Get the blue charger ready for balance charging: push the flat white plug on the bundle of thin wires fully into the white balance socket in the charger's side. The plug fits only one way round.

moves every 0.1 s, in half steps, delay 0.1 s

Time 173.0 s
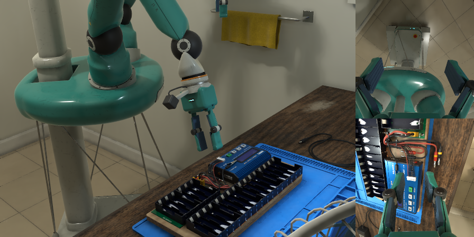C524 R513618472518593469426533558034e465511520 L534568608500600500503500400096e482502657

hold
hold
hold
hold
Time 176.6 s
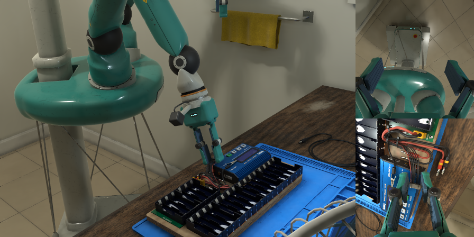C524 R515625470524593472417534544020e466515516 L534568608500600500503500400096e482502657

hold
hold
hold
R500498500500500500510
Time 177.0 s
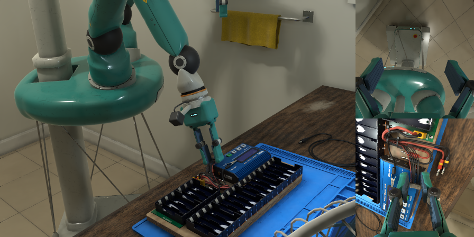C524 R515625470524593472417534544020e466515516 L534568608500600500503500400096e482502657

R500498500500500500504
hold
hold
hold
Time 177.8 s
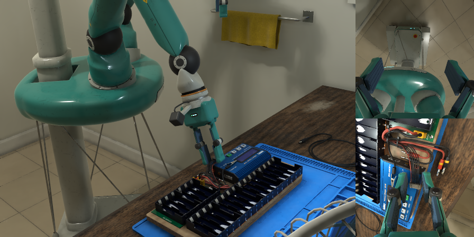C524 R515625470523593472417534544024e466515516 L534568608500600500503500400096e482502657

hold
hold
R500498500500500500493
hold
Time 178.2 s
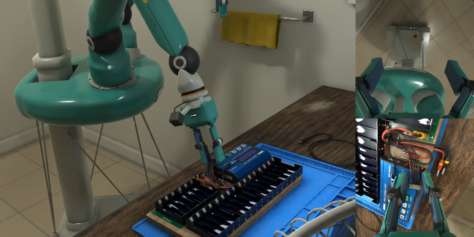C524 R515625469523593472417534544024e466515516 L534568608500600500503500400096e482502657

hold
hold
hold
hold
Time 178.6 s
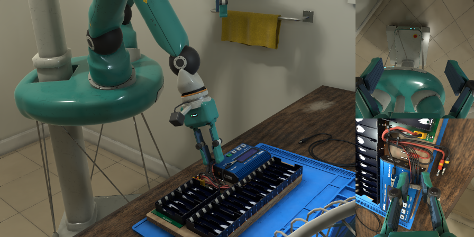C524 R515625470523593472417534544020e466515516 L534568608500600500503500400096e482502657

hold
hold
R496490499498506503504
R492484494492512507500
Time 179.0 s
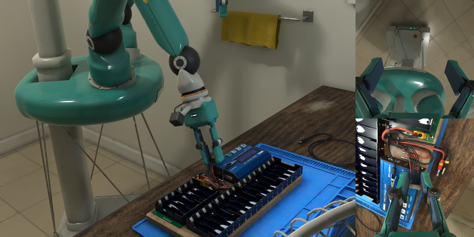C524 R515625469522593471418534546020e466515516 L534568607500600500503500400096e482502657

R488484480485516509500
R486488466483520512500
R489498466482524514500
R492508471480524515500
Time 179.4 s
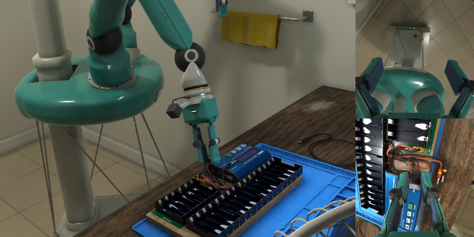C524 R512622465512591460421533552020e468515517 L534568608500600500503500400096e482502657

R499516479484514510500
R508518486489506507500
R514514485
R522508482499500502500
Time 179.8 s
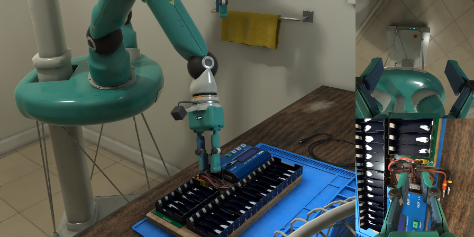C524 R513627460501587451424532556020e474521514 L534568608500600500503500400096e482502657

R522504482
R521504483
R518502486
R513502490
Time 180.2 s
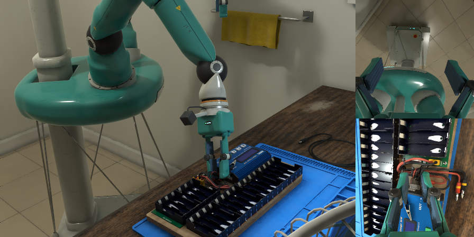C524 R518628457500587451423532556020e477524513 L534568608500600500503500400096e482502657

R509502495
hold
R504500501
R504500501
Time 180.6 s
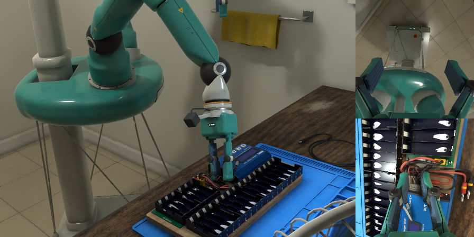C524 R519628456500587451424532556020e478525513 L534568608500600500503500400096e482502657

R504500501
hold
hold
hold
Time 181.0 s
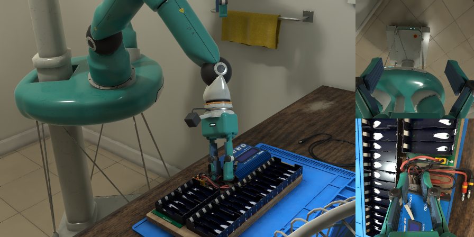C524 R519628456500587451424532556020e478525513 L534568608500600500503500400096e482502657

hold
hold
hold
hold
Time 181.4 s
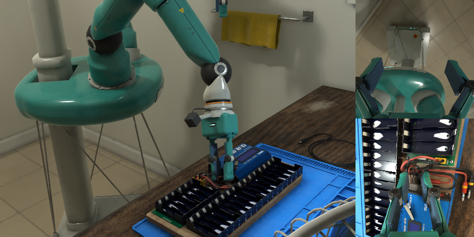C524 R519628456500587451423532556020e478525513 L534568608500600500503500400096e482502657

hold
R504500501
hold
R506498499
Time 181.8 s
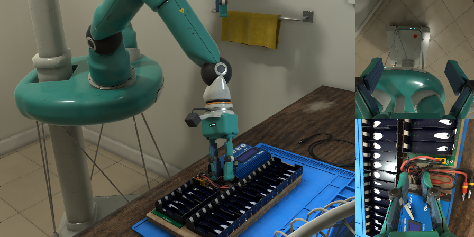C524 R519629456500587451423532556020e479526513 L534568608500600500503500400096e482502657

hold
R506498499
hold
R503496500
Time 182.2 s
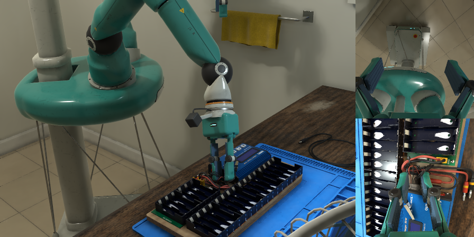C524 R520628456500587451423532556020e479526513 L534568608500600500503500400096e482502657

R502494501
R500494503
R499494504
R498494506
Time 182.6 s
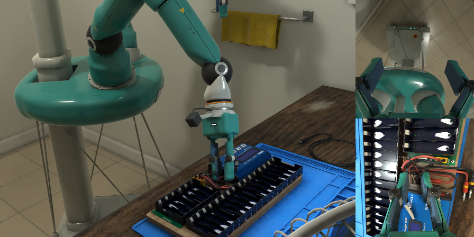C524 R520628456500587451423532556020e478525513 L534568608500600500503500400096e482502657

hold
R499496502502500497500
R499496502505500497500
R500496500507500495500
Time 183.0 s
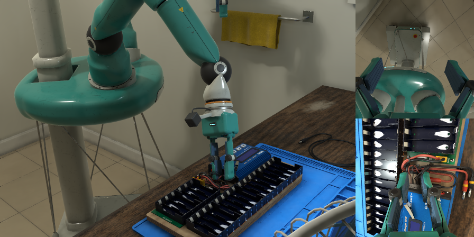C524 R520628456502588452424532556020e478525513 L534568607500600500503500400096e482502657

R502498501504500495500
R502498501502500497500
hold
R500496500
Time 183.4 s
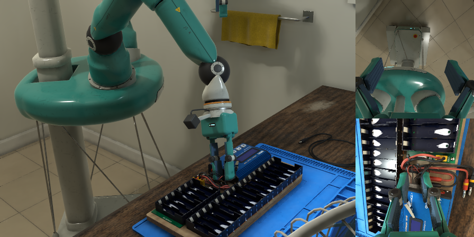C524 R520628456504589454425532557020e477525512 L534568608500600500503500400096e482502657

hold
hold
R500498500504500495500
R500500503510500490500
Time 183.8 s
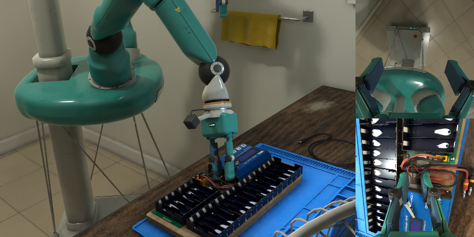C524 R520628456505589455425533558020e477525512 L534568608500600500503500400096e482502657

R500500503511500489500
R502500504511500489500
R502500504513500490500
R503502502513498490500
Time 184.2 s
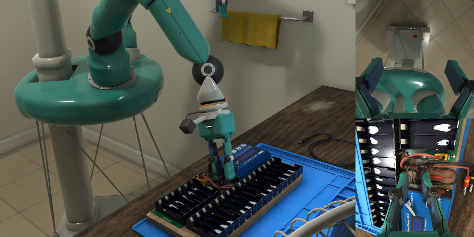C524 R520629457512592463428533561020e474524511 L534568608500600500503500400096e482502657

R506502499510498490500
R509500502509500489500
R510500503506500492500
R508500503504500495500
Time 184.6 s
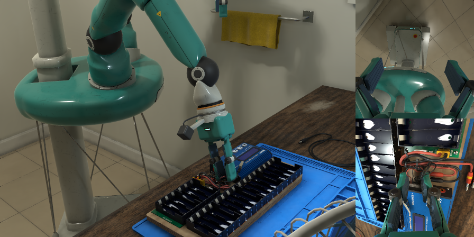C524 R521629457518593469430534562020e473525510 L534568608500600500503500400096e482502657

R509500505
R511500506501500498500
hold
hold
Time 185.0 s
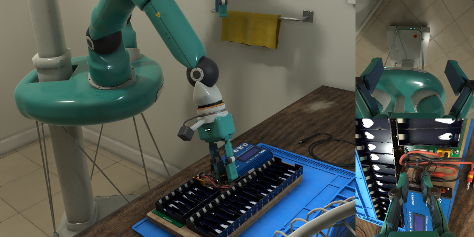C524 R522629457518594470430534563020e473525510 L534568607500600500503500400096e482502657

hold
hold
R503498502
R499498502501498498500
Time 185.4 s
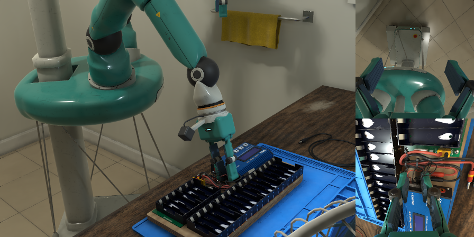C524 R522629457518594470430534563020e473525510 L534568607500600500503500400096e482502657

R496498499500498500500
R494498498
hold
hold
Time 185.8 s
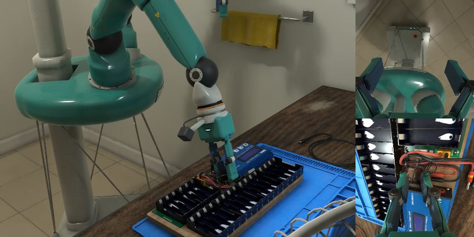C524 R522629457519594470429534562020e473525510 L534568608500600500503500400096e482502657

R496498499499500502510
R499498502498500503506
R499496502
R499492502
R496482502
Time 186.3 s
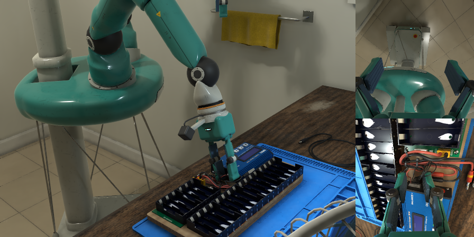C524 R522629457518593469429534562026e473524510 L534568608500600500503500400096e482502657

R493472505
R489458507
R484446510
R480432515
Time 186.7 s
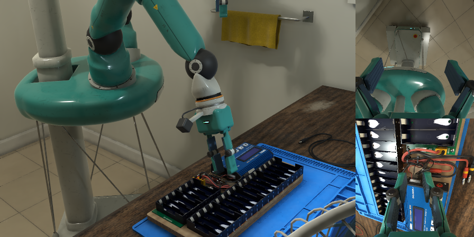C524 R520622458518593469429534562026e470518514 L534568608500600500503500400096e482502657

R478424518
R479428517
R483440515
R490460510
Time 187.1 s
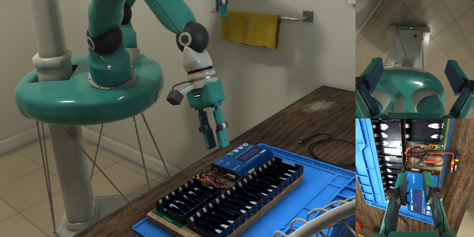C524 R516607462518593469429534562026e463509521 L534568608500600500503500400096e482502657

R493474505
hold
hold
R500498500
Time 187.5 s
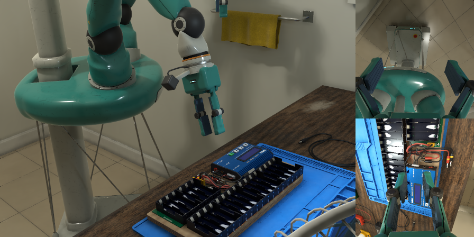C524 R515603463518593469429534562026e461508522 L534568608500600500503500400096e482502657

hold
hold
hold
hold
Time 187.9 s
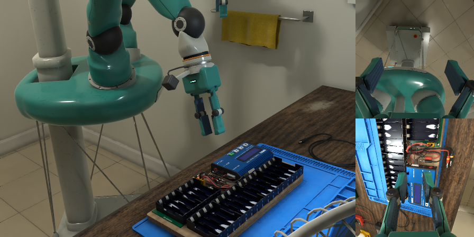C524 R515603463518593469429534562026e461508522 L534568608500600500503500400096e482502657

hold
hold
hold
hold
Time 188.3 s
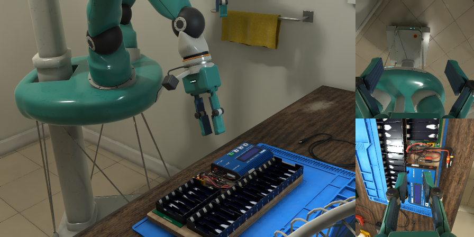C524 R515603463518593469429534562026e461508522 L534568608500600500503500400096e482502657

done
